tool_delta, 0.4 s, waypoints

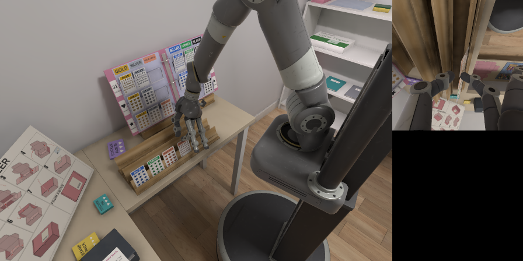R -84 679 698, -28 93 -24, 67 1 -74, 12, tips 0 -19 176, 30 122 159, 0 17 178, -30 125 157. Base. Camera 1558, -2 68 73, 100 3 0

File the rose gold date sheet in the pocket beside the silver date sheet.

R513514529499499500499t500500500i500503497m500501500r500500500 B500500500
